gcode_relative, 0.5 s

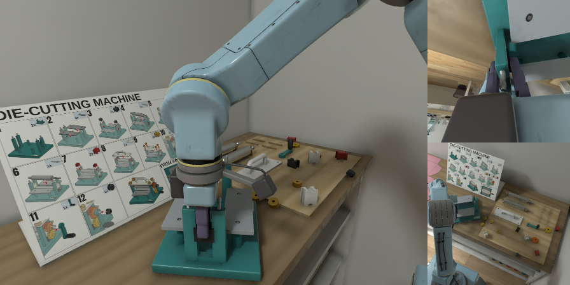R 453 243 92, 0 1 -100, 57 -82 0, 19. Base. Camera 227 464 336, 64 -70 -32, -75 -66 -3

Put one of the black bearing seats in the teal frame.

G91 G1 X0.0 Y0.0 Z-1.3 A0.0 B0.0 C0.0 S33.7
